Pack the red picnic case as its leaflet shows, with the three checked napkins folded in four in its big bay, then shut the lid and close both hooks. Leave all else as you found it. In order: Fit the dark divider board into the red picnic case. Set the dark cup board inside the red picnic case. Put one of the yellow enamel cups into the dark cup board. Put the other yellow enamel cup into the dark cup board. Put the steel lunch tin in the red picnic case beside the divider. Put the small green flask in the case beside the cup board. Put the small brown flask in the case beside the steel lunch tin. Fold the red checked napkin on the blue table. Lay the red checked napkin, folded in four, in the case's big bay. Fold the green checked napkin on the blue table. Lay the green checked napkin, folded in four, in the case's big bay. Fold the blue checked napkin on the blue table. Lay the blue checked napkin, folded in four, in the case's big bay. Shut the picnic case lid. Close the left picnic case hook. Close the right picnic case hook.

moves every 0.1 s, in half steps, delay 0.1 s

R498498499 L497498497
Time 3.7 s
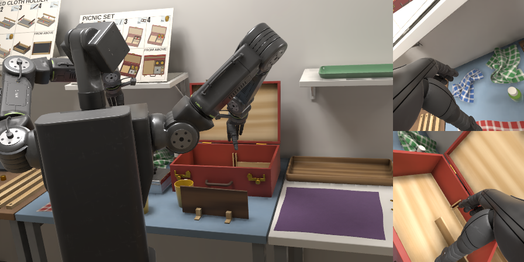C517 R523627612500600500489500599080t513490603i518589604m503590605r489590602l476588586e541536532 L422600644500600500511500401081t513510603i518411604m503410605r489410602l476412586e361548579

R499496498 L498496499
R499488498e501492502 L498488499e502492501
R499478496e501482502 L498478499e502480501
R497466497e502468501 L499466496e501468502
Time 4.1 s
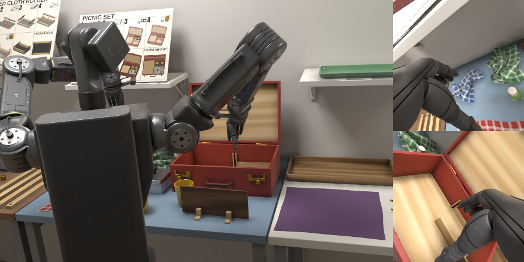C517 R523626612500600500489500599080t513490603i518589604m503590605r489590602l476588586e541535532 L422599644500600500511500401081t513510603i518411604m503410605r489410602l476412586e361547578

R497454497e501456504 L499454496e501456502
R497442497e499444502 L499442496e501448502
R499430498e494434500 L498430499e502440499
R499428498e494434500 L498430499e502440499
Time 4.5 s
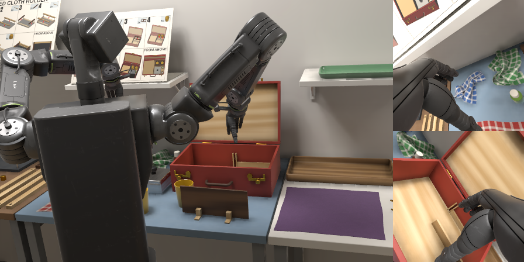C517 R523618612500600500489500599080t513490603i518589604m503590605r489590602l476588586e540527532 L422591644500600500511500401081t513510603i518411604m503410605r489410602l476412586e361539578

R499432498e496436501 L497434497e502440499
R498438499e499440502 L499438496e502442501
R498440499e499442502 L499440496e501444502
R498442499e501444502 L498442499e501446502
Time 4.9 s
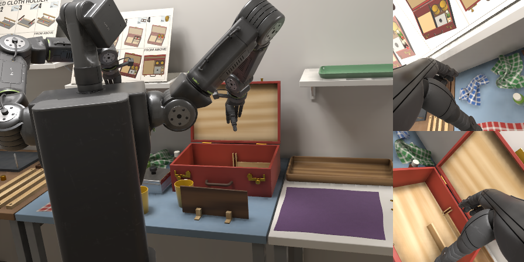C517 R523608612500600500489500599080t513490603i518589604m503590605r489590602l476588586e540518532 L422581644500600500511500401081t513510603i518411604m503410605r489410602l476412586e361530578

R499440496e501444502 L497442497e501444502
R499438496e501442502 L497440497e501442502
R499440496e503442503 L497440497e502442501
R497438497e501442504 L499438496e502442501
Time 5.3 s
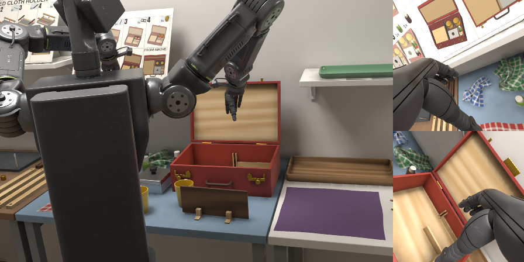C517 R523599612500600500489500599080t513490603i518589604m503590605r489590602l476588586e539508532 L422572644500600500511500401081t513510603i518411604m503410605r489410602l476412586e361521578

R498440499e501444504 L499440498e502442501
R498438499e501442502 L499440498e502442501
R499442498e501444504 L497442497e501444502
R499440496e501444504 L497442497e501444502
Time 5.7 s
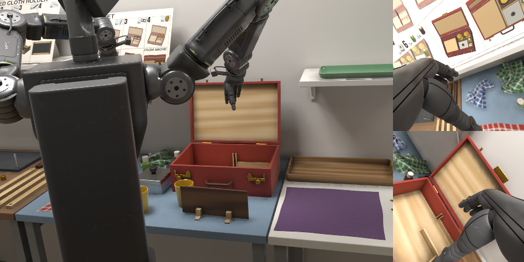C517 R523590612500600500489500599080t513490603i518589604m503590605r489590602l476588586e539499532 L422563644500600500511500401081t513510603i518411604m503410605r489410602l476412586e361512578

R497440497e501444504 L497440497e501444502
R497440497e501444504 L497440497e502442501
R497442497e501444504 L497442497e502444501
R499442496e501444504 L497442497e502444501
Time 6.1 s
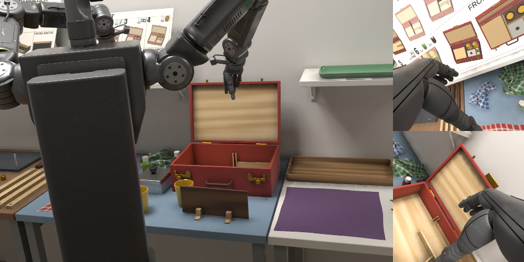C517 R523580612500600500489500599080t513490603i518589604m503590605r489590602l476588586e539491532 L422553644500600500511500401081t513510603i518411604m503410605r489410602l476412586e361503578

R499442496e501444504 L499442496e502444501
R498440499e503444503 L498440499e502444501
R498438499e501444504 L497440497e502444501
R498442499e503446503 L497442497e502444501
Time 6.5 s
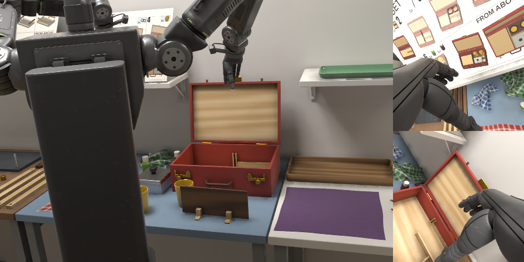C517 R523572612500600500489500599080t513490603i518589604m503590605r489590602l476588586e539482532 L422545644500600500511500401081t513510603i518411604m503410605r489410602l476412586e361494578

R497448497e505450505 L497448497e501446502
R497460497e510460506 L499458496e501452504
R499472496e510472506 L499472496e501468504
hold
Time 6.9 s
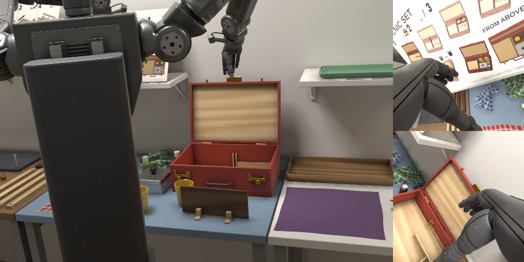C517 R523565612500600500488500599080t513490603i518589604m503590605r489590602l476588586e541475532 L422539644500600500511500401081t513510603i518411604m503410605r489410602l476412586e361486578

hold
R497496497 L498496499
hold
hold
hold
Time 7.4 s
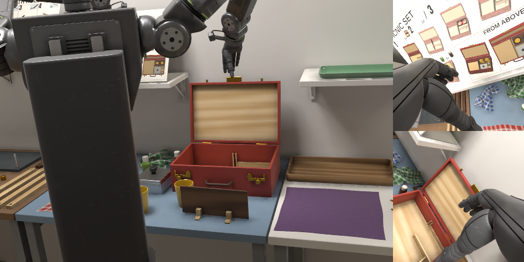C517 R523565612500600500489500599080t513490603i518589604m503590605r489590602l476588586e541474532 L422538644500600500511500401081t513510603i518411604m503410605r489410602l476412586e361486579

R495504491500502500500t500501501i500499501m500498500r500498500l500499501
R493514483500504500500t500507501i500493501m500493500r500493500l500495503
R487532468500508500500t500511501i500488501m500488500r500488500l500491504
R481548455500510500500t500514501i500490500m500488500r500488500l501491504
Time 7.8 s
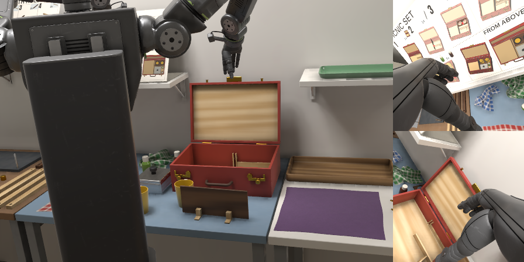C517 R522567610500600499490500600073t513496604i518581607m503583605r490583602l476583588e543476531 L422538644500600500511500401081t513510603i518411604m503410605r489410602l476412586e361486579

R475564443500514500500t500512500m500488500r500488500l501492503
R471576433502516499500t500512500i500493499m500488500r500488500l500491502
R467584428502518499500t500505500i500490500m500495500r500495500l500492501
R468574438502516499500t500505500i500496500m500495500r500495500l500494500
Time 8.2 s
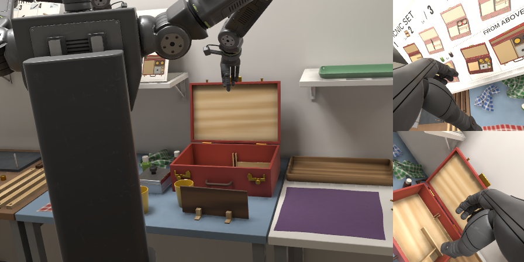C517 R519578601499600500498500600047t513510605i518570605m503569605r490569602l477571592e552491525 L422538644500600500511500401081t513510603i518411604m503410605r489410602l476412586e361486579

R476550459t500503500i500495500m500497500l500497500
Rt500510499i500496500
Rt500501500i500498500l500499500
Rt500508499i500495499m500496499
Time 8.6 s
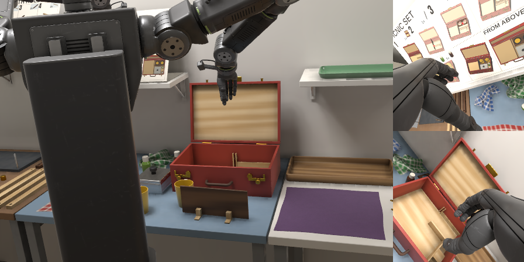C517 R516584596499600500503500600037t513516604i518565606m503566605r490566602l477568592e555498524 L422538644500600500511500401081t513510603i518411604m503410605r489410602l476412586e361486579

Rt500497500i500501500m500499500
Ri500501500
R499498496
Rm500501500 L497498497
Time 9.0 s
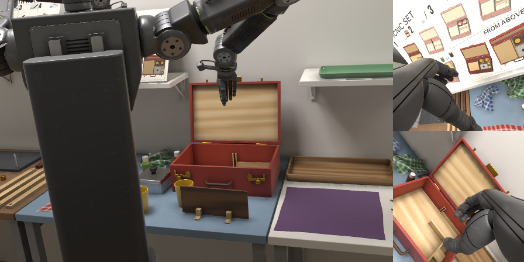C517 R516584596499600500503500600038t513514604i518565605m503565605r490566602l477567592e555497524 L422538644500600500511500401081t513510603i518411604m503410605r489410602l476412586e361486579

R497504497500502500500
R496512495
R495530491500504500500
R492552486499506498500
R491576482499510498500
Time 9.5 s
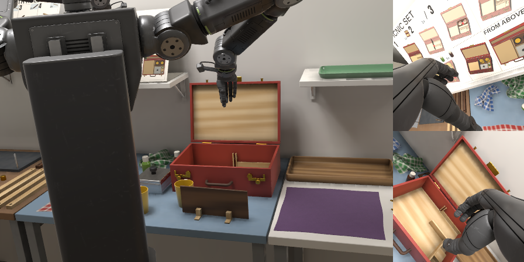C517 R516587596499600500504500600039t513514604i518565605m503565605r490566602l477567592e556501525 L422538644500600500511500401081t513510603i518411604m503410605r489410602l476412586e361486579

R488596479499512498500
R484608473500514500500
R482612468500514500500
R477610457500516500500
